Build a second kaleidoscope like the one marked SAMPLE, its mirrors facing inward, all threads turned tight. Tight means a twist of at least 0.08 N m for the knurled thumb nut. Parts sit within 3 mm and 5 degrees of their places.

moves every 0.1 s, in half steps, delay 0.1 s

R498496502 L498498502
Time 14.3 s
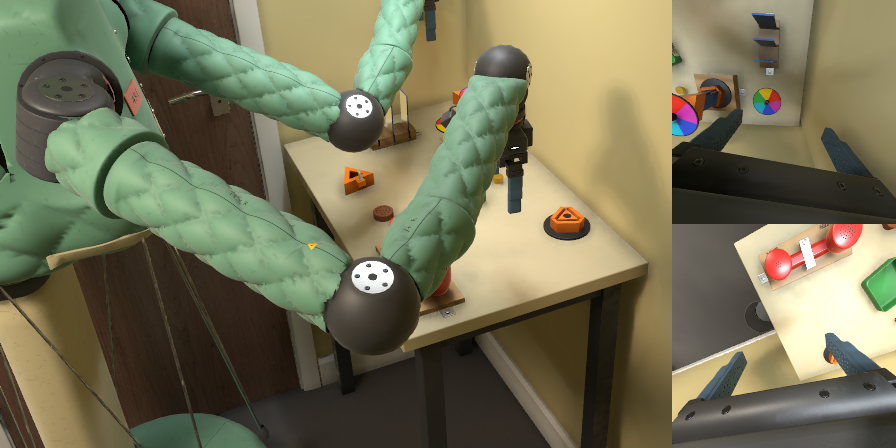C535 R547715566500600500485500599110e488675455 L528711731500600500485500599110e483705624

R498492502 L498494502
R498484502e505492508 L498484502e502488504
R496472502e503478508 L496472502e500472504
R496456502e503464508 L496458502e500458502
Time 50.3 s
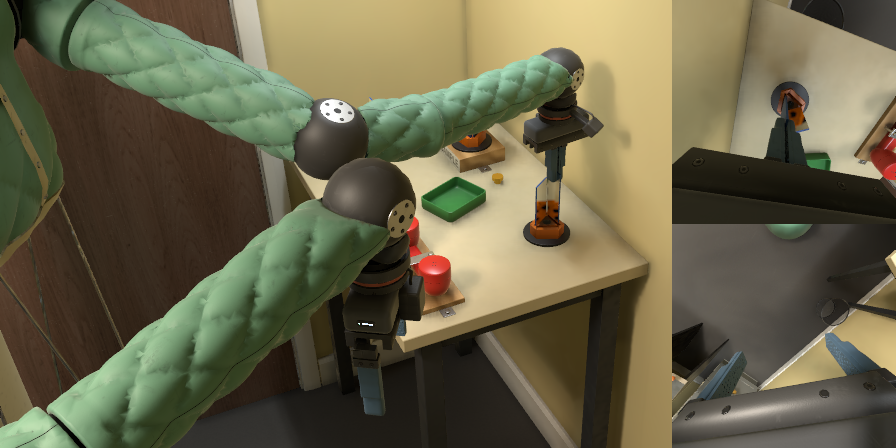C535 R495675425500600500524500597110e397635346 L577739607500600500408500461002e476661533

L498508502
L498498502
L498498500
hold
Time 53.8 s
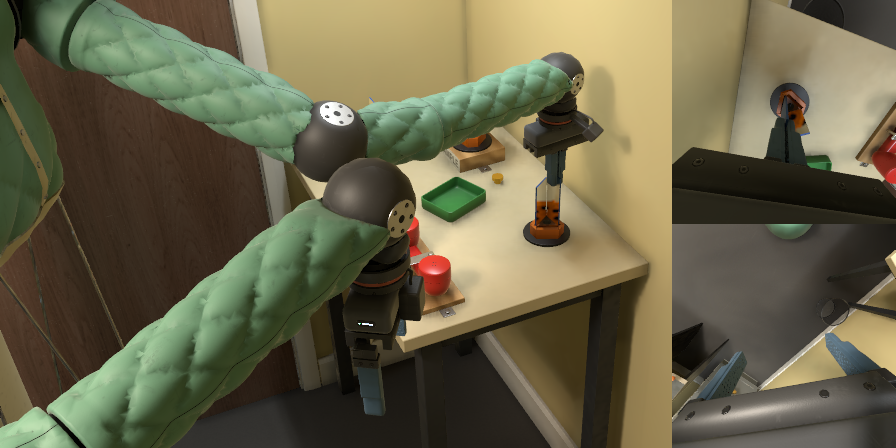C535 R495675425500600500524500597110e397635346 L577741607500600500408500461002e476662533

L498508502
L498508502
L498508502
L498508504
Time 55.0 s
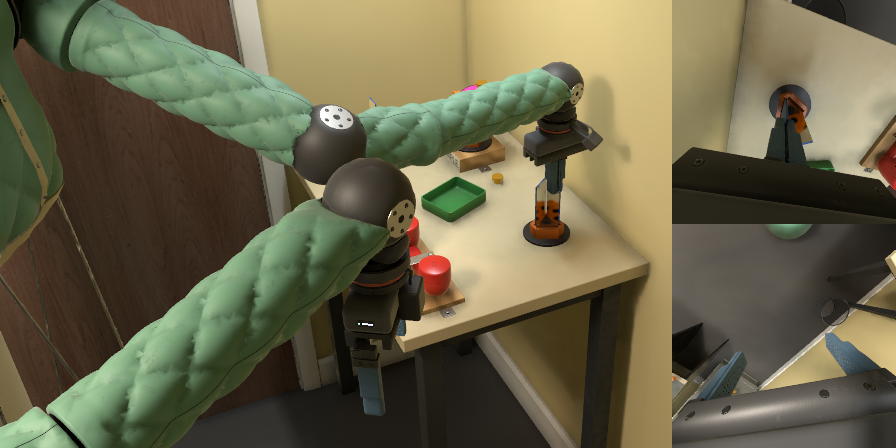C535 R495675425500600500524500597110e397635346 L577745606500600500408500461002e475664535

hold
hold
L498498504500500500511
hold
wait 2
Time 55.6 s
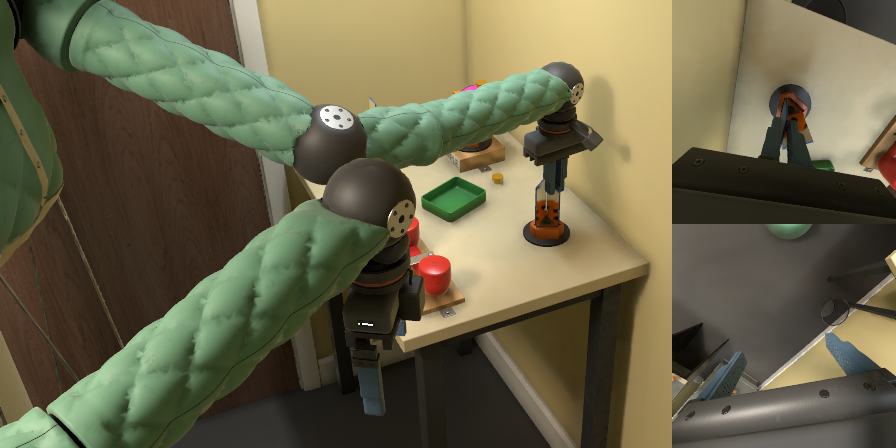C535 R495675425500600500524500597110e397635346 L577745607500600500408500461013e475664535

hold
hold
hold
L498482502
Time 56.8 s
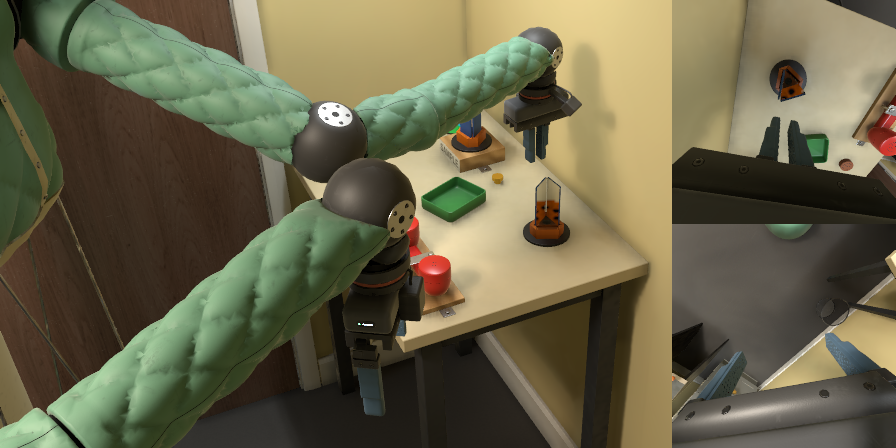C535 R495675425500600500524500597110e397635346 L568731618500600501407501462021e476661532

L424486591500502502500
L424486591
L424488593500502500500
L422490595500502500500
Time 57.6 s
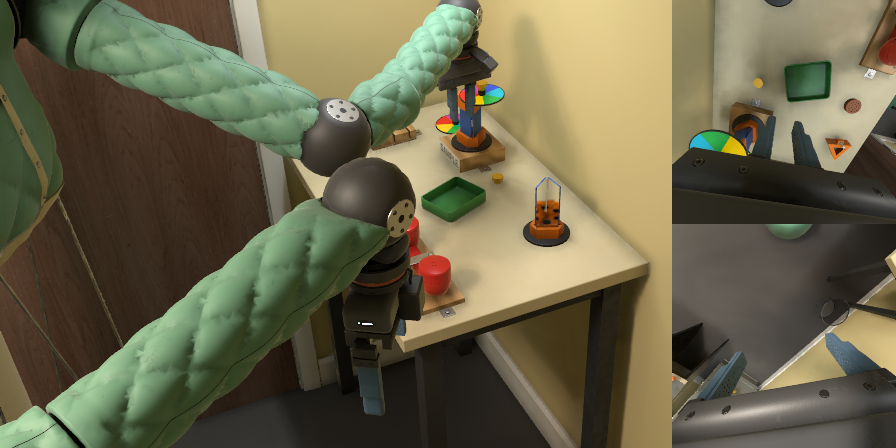C535 R495675425500600500524500597110e397635346 L538726655500600500406500465024e477666544

L424496591
L424498591500502500500
L424498593500502500500
L424500589
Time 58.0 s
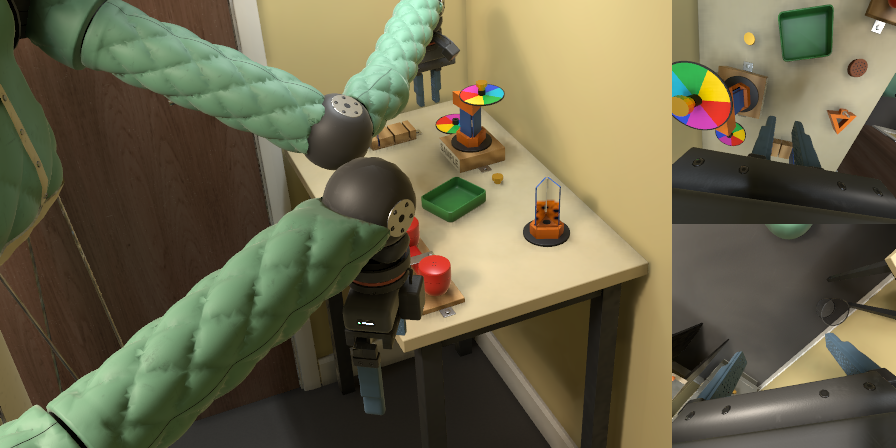C535 R495675426500600500524500597110e397635346 L522726674500600500406500466024e478671556

L422502591500502500500
L422506591500502500500
L426508590500502500500e495516574
L431514582
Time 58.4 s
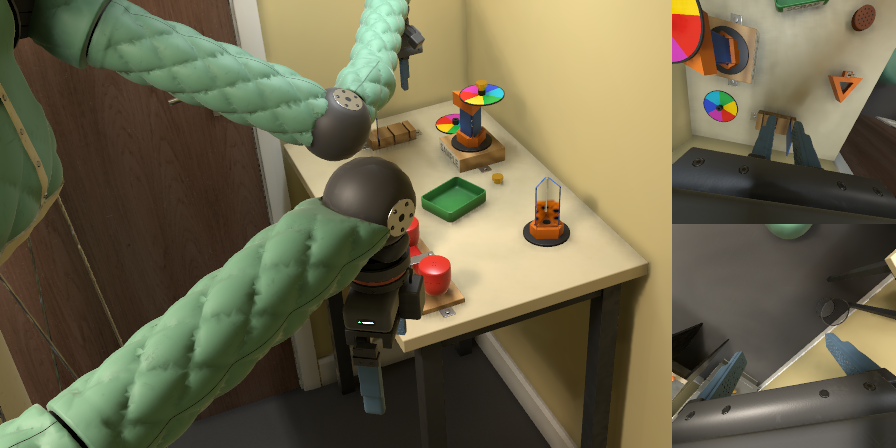C535 R495675426500600500524500597110e397635346 L507727692500600500405500468024e477675570

L444518569
L457526547
L474532526
L487528509
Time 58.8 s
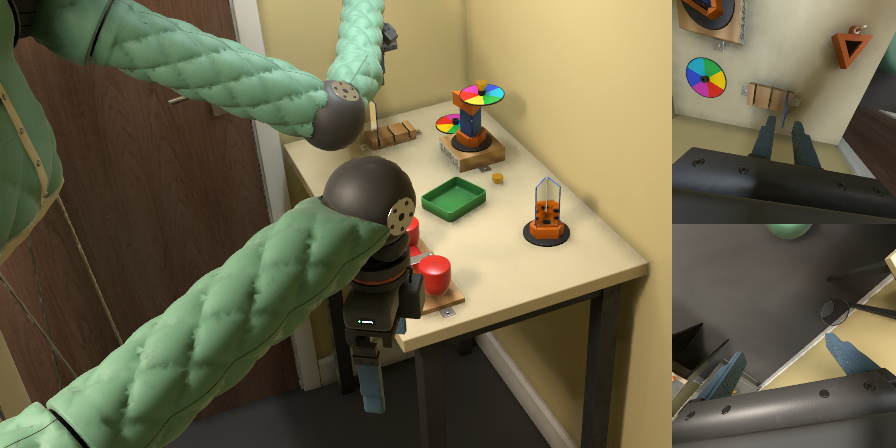C535 R495675426500600500524500597110e397635346 L495731706500600500405500468024e475679583

L496518502
L498508498
hold
hold
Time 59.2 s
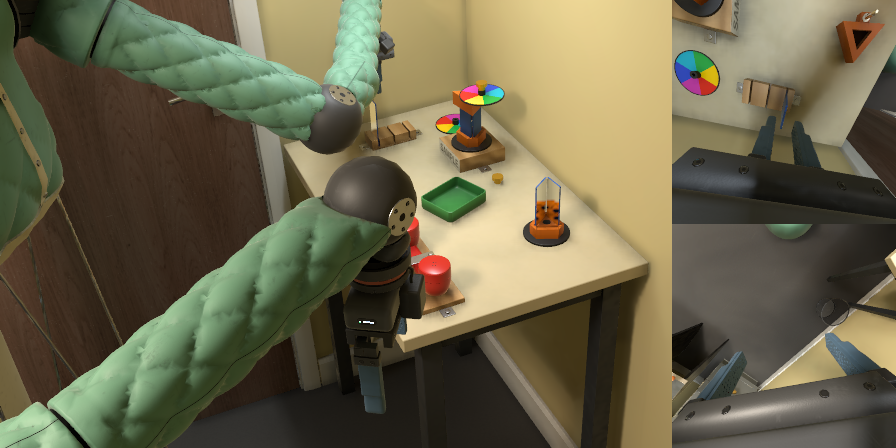C535 R495675426500600500524500597110e397635346 L494736708500600500405500468024e474681584

hold
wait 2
L498494496
hold
hold
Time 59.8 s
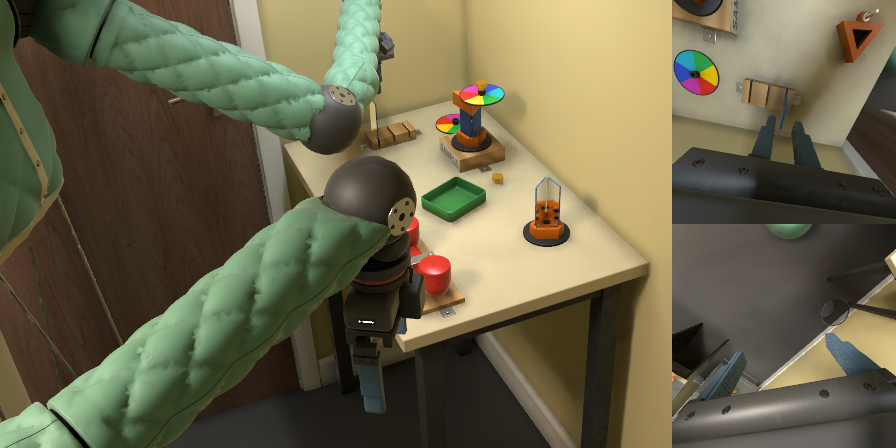C535 R495675426500600500524500597110e397635346 L494736708500600500405500468024e474681584

hold
L498508496
L498520494
L498532494
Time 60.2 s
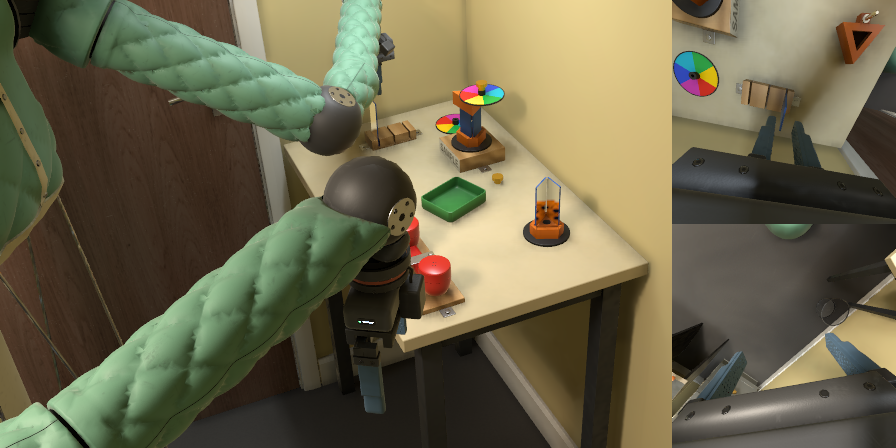C535 R495675426500600500524500597110e397635346 L494738707500600500405500468024e474681584

L496534498
L496528500500500500500
L498518500
hold
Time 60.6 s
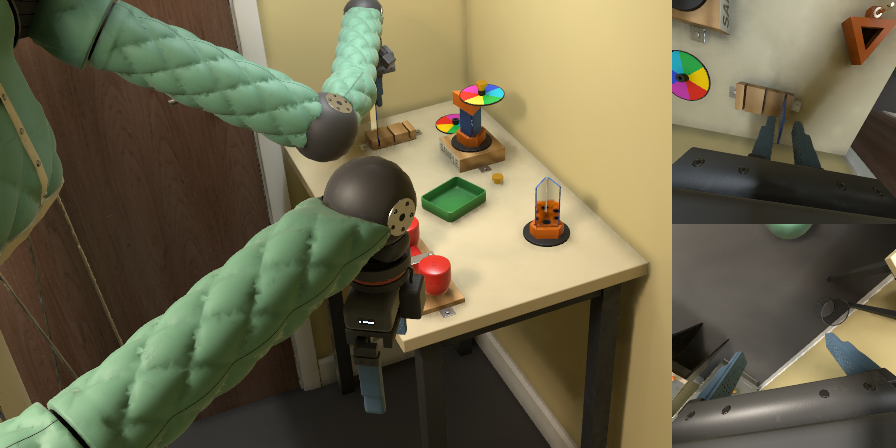C535 R495675426500600500524500597110e397635346 L494744706500600500405500468024e472684583

hold
hold
L498496500500500500476
hold
hold
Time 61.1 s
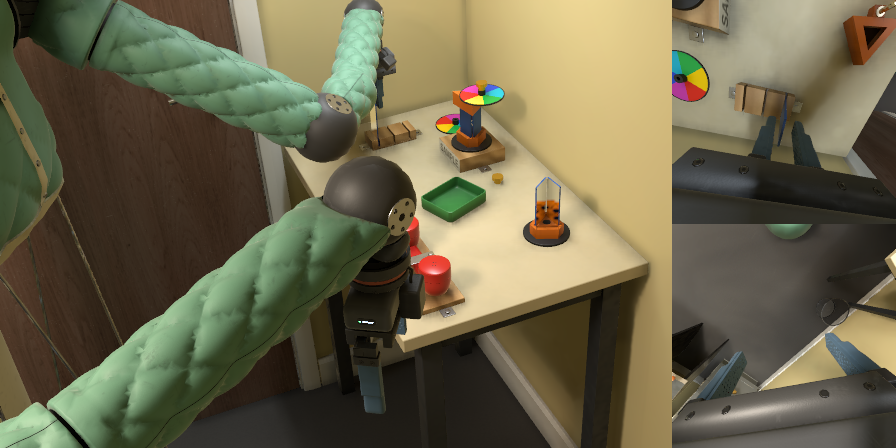C535 R495675426500600500524500597110e397635346 L494745707500600500405500468023e471685584

hold
hold
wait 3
L496482498
L496466498
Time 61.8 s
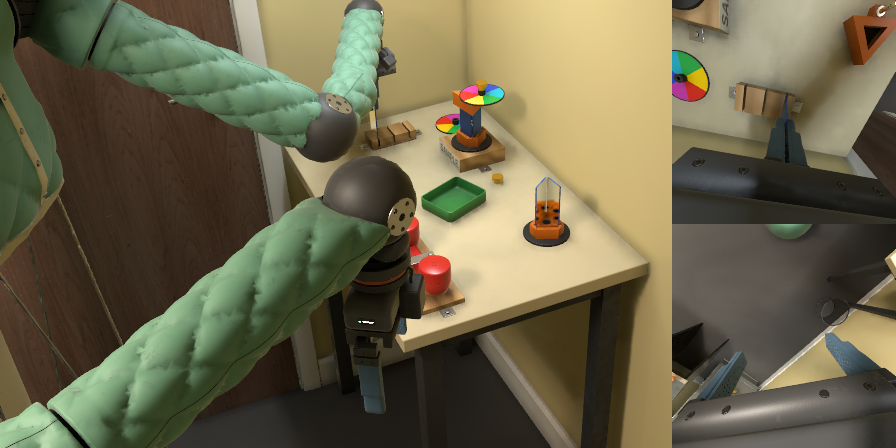C535 R495675426500600500524500597110e397635346 L494745707500600500405500468002e471685584

L498448498
L498438496
L501442478500502500500
L505454454500504500500
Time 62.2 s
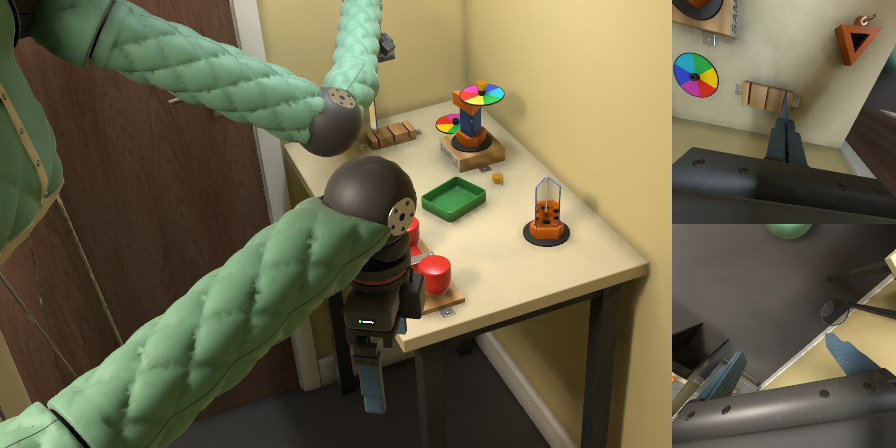C535 R495675426500600500524500597110e397635346 L494735706500600500405500468002e473682583

L515464419500512500500
L525470395500522500500e500492402
L534478380500534500500
L538480378500544502500
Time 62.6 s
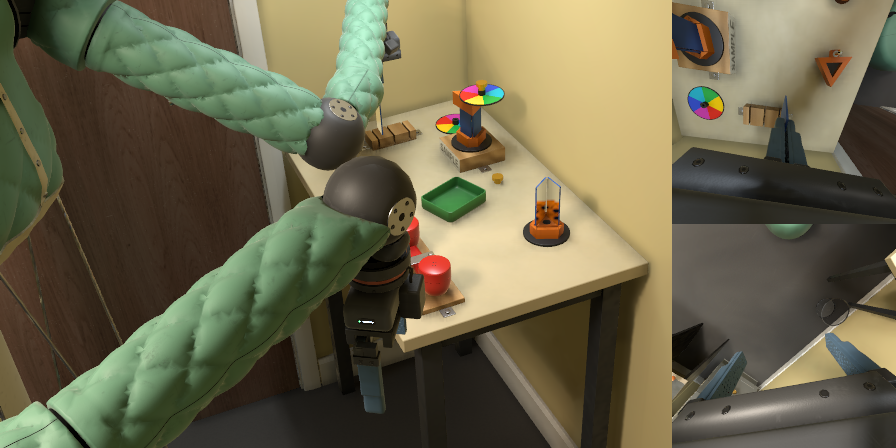C535 R495675426500600500524500597110e397635346 L498729689500600500402500479002e474680569

L540486380498554502500
L546490381498560500500
L549492383498564500500
L555492383498566500500
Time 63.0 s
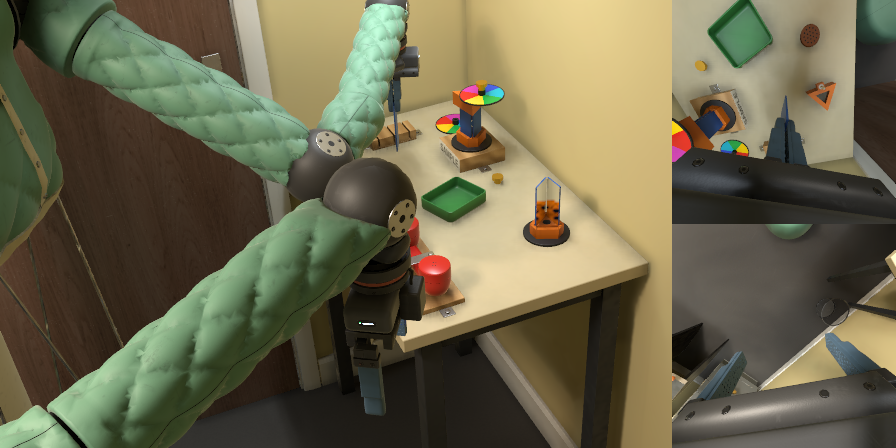C535 R495675425500600500524500597110e397635346 L507726664500600500402500518002e470681548

L559492387498564500500
L561494388500564500500
L565496392500564498500e472500438
L567496396498562498500
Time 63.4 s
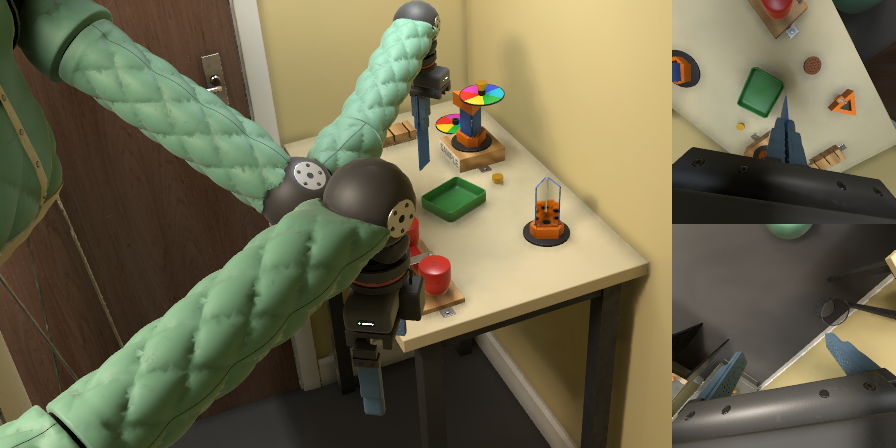C535 R495675425500600500524500597110e397635346 L520725641499600501420499559002e462684532

L575496396498564500500
L576498401500564500500
L580500405500564500500
L586500405498564498500
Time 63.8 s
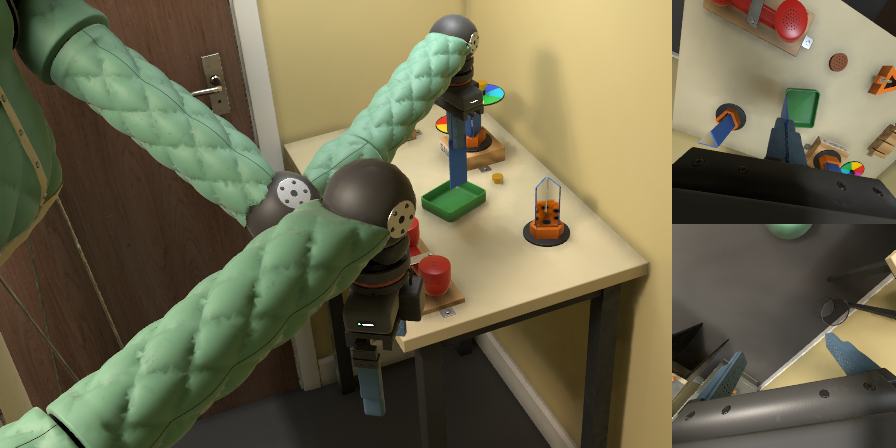C535 R495675425500600500524500597110e397635346 L536724619500600501454499589002e458684523

L589498415498560498500e508488499
L593500422498556498500e517484509
L600504434500548500500e529480524
L597510456500536500500
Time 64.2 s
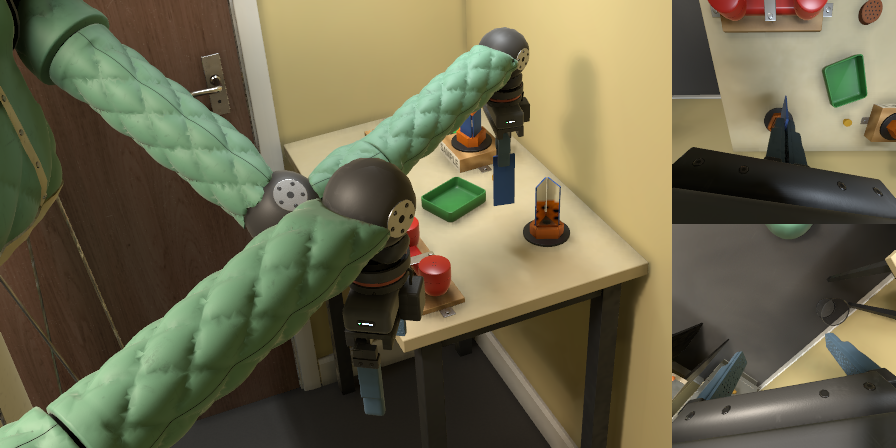C535 R495675425500600500524500597110e397635346 L555725601499600500495500600002e458682521

L589518484498524498500
L572528509498516498500
L543538525
L519540523500502498500
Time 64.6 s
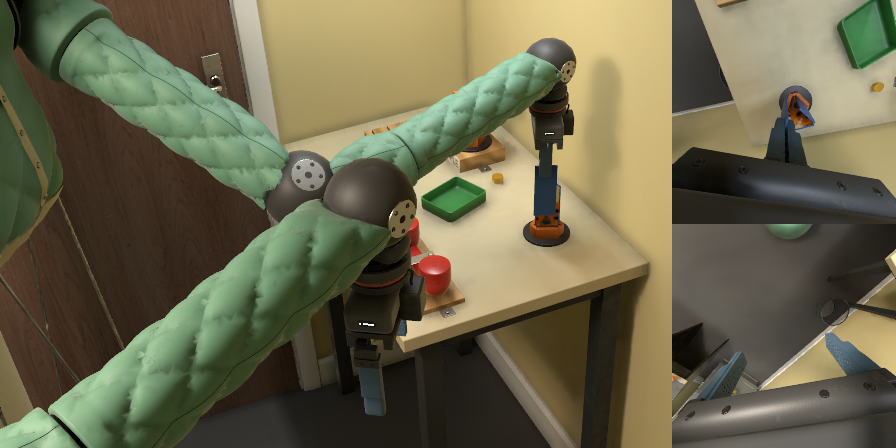C535 R495675425500600500524500597110e397635346 L572730598499600500512500599002e464679529

L501534514
L498520508
L498508504
hold
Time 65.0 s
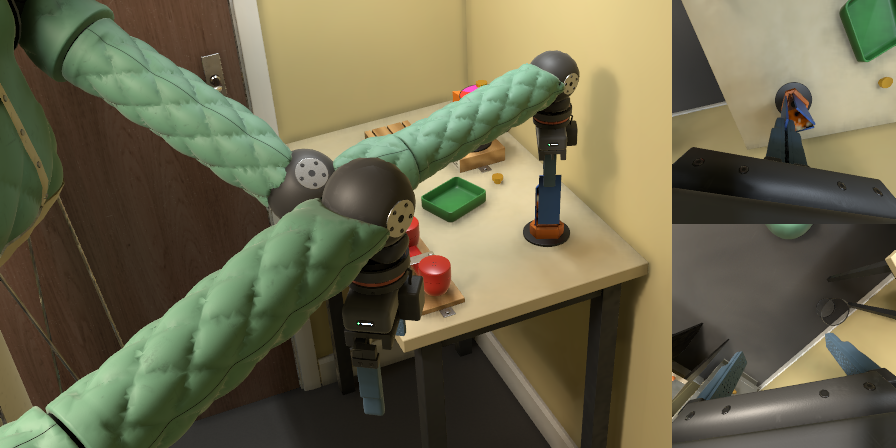C535 R494675425500600500524500597110e397635346 L573736600500600500512500599002e465681533

hold
hold
hold
hold
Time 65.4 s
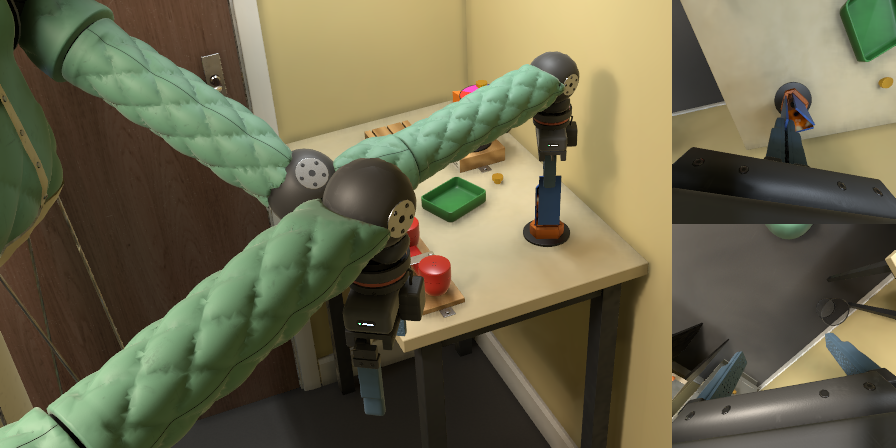C535 R495675425500600500524500597110e397635346 L573737600500600500512500599002e465681534

L498498504
L498498506
hold
hold
hold
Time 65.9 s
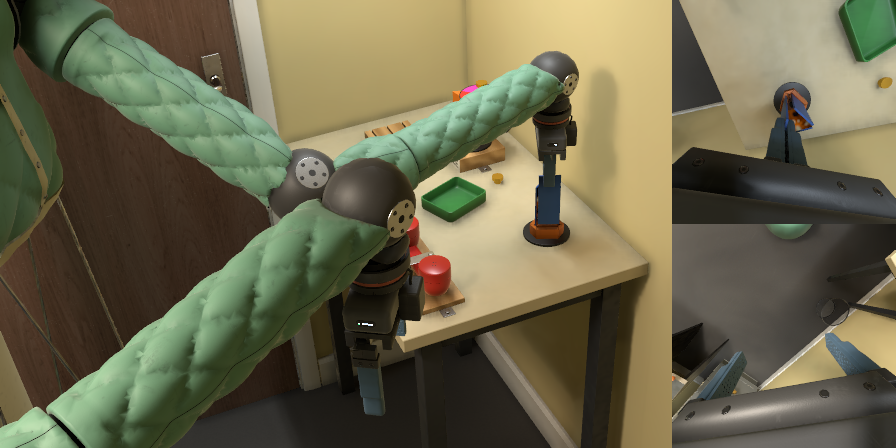C535 R495675425500600500524500597110e397635346 L573737601500600500512500599002e465681534

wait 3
L498498504
L498500506
L497502510
L497504510
L498506508
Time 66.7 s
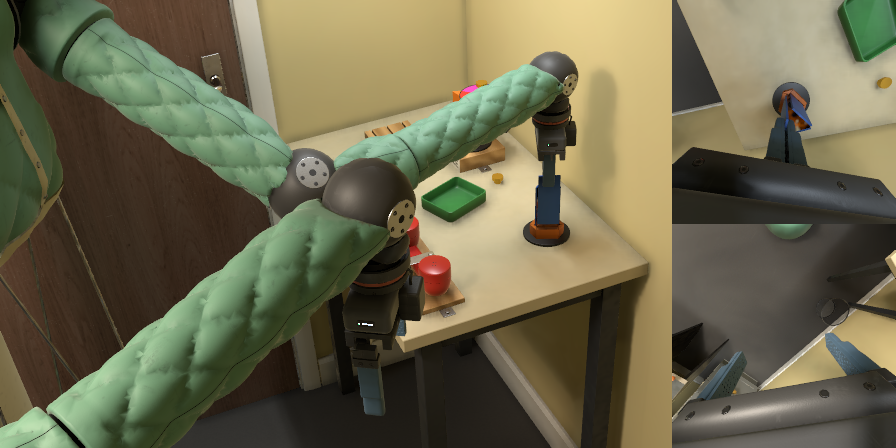C535 R495675425500600500524500597110e397635346 L573737602500600500512500599002e465682535

L498508506
L498508506
L498506504
L498506502
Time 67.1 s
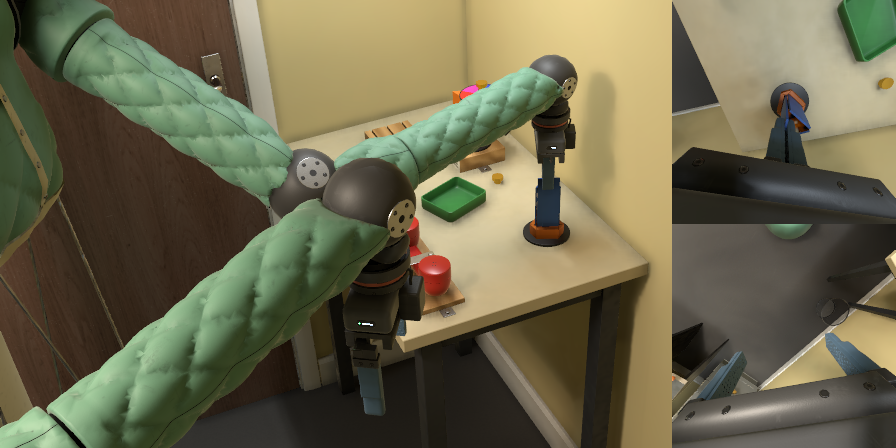C535 R495675425500600500524500597110e397635346 L573739602500600500512500599002e465682536

L498508502
L498510504
L498510504
L500508504
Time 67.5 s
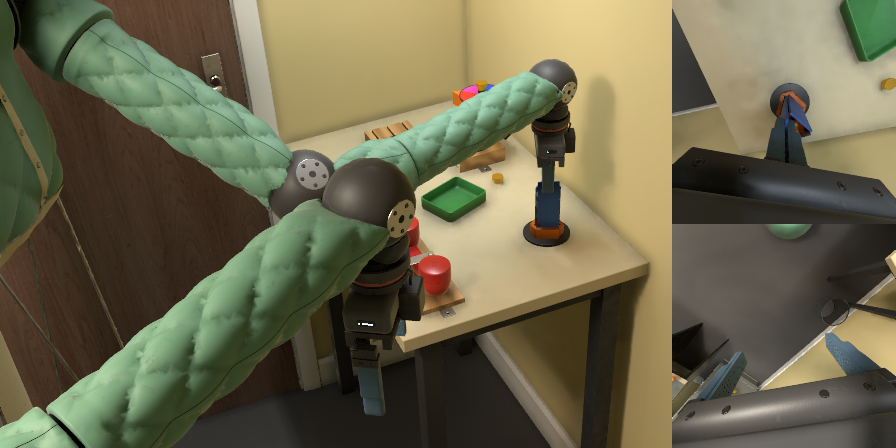C535 R495675425500600500524500597110e397635346 L573741602500600500512500599002e465683536

L500508502e509494513
L498508502
L498506502
L498508502
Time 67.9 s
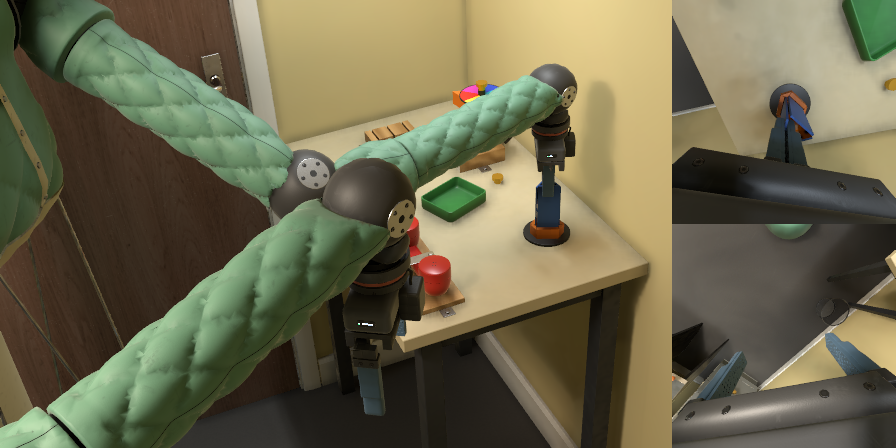C535 R495675425500600500524500597110e397635346 L573744602500600500512500599002e465683536

L498508502
L498506502
L498498502
hold
hold
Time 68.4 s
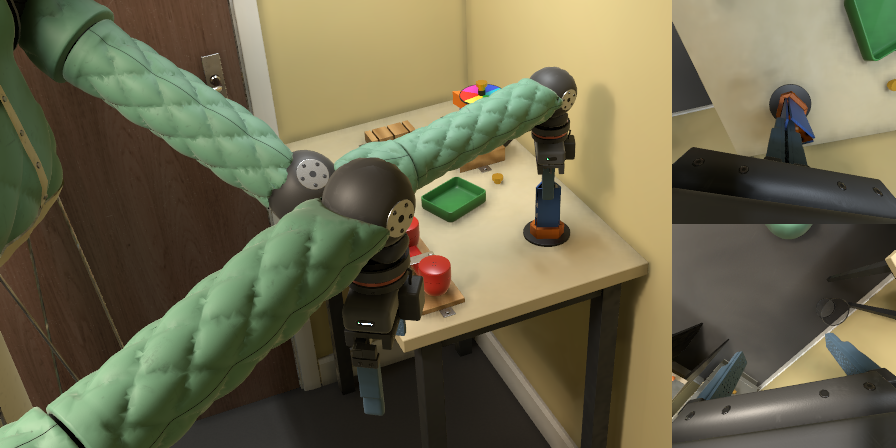C535 R494675425500600500524500597110e397635346 L573745602500600501512499599002e465684537

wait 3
L498498502500500500511
hold
L498498504498500500500
hold
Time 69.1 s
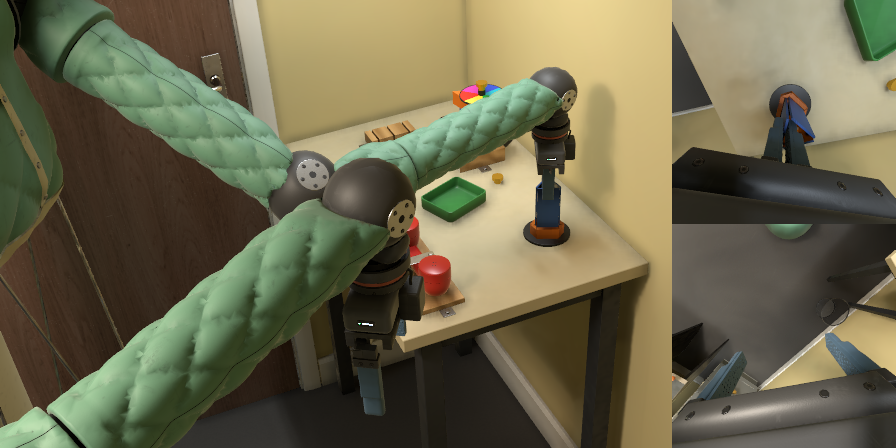C535 R495675425500600500524500597110e397635346 L573745602500600501512499599013e464684536

hold
hold
L498484502
L498468502
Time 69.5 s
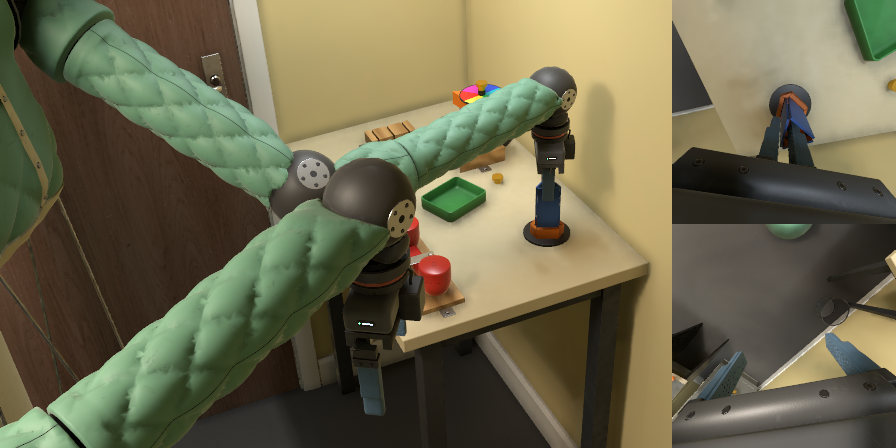C535 R495675425500600500524500597110e397635346 L573745602500600500512500599013e465684537

L496452504
L487446509
L464452524500502500500
L437466540500504500540
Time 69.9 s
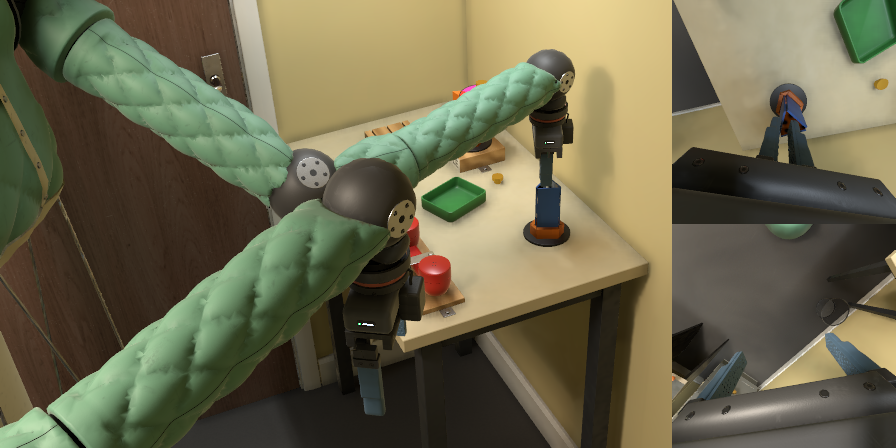C535 R495675425500600500524500597110e397635346 L571736603500600500512500599013e465682535

L416482555500506500540e480524495
L408490562500508500540e476530498
L404498564500512500540e474536504
L402502564500514502536e471542510
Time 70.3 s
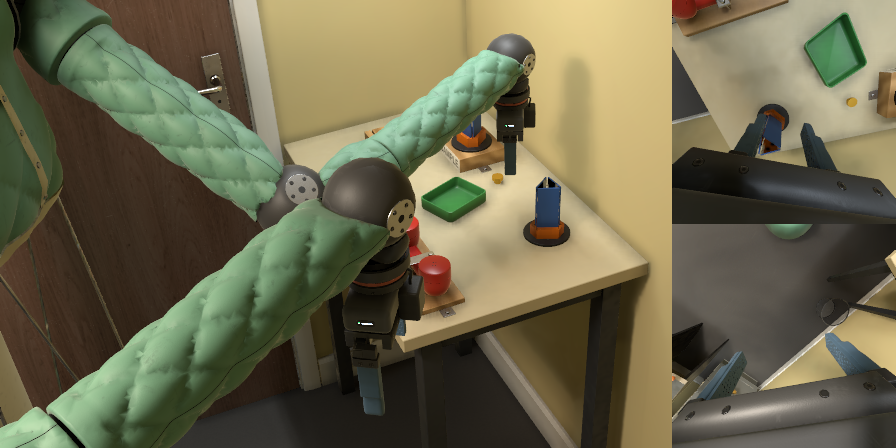C535 R494675425500600500524500597110e397635346 L555732614501600500517500599060e460687532

L402504562500516502500e473540512
L404506564500516502500
L402508564500516500500
L404510564500514500500
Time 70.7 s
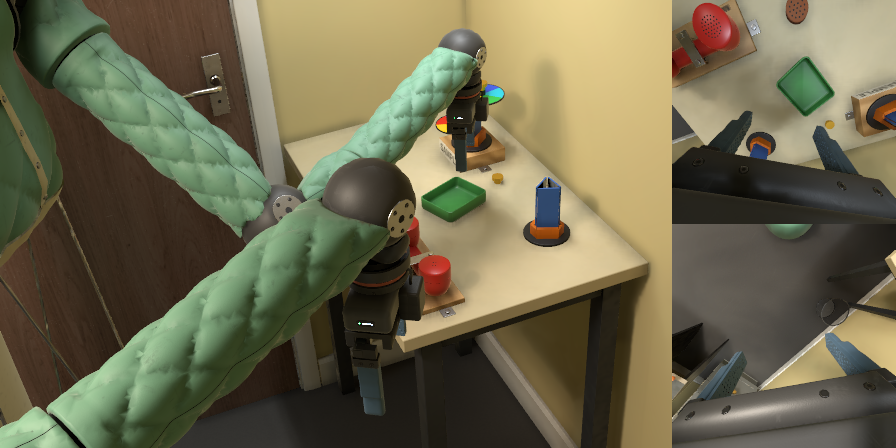C535 R495675425500600500524500597110e397635346 L535733626500600500528500596085e453695533

L402512564500514500500
L404512564500516502500e470538526
L404514562500516502500
L406514562500514500500
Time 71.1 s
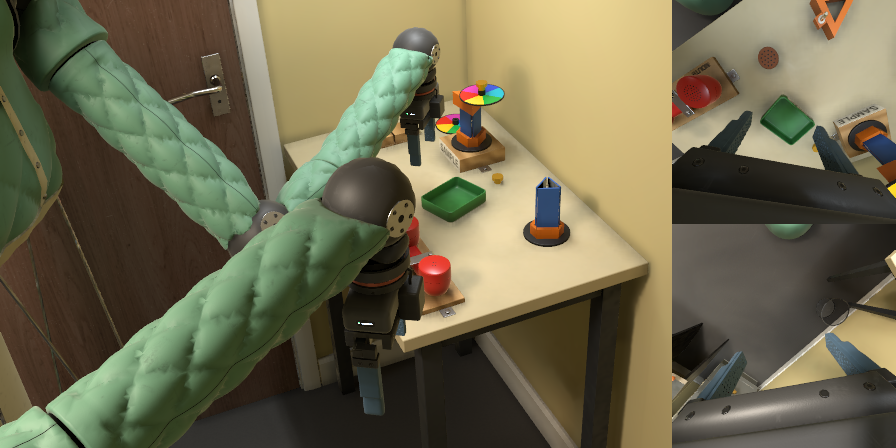C535 R494675425500600500524500597110e397635346 L516736638500600500538500592085e446705537

L404518562500514500500
L404518562500514500500e466540536
L408522560500514502500e468536534
L410526560500512502500
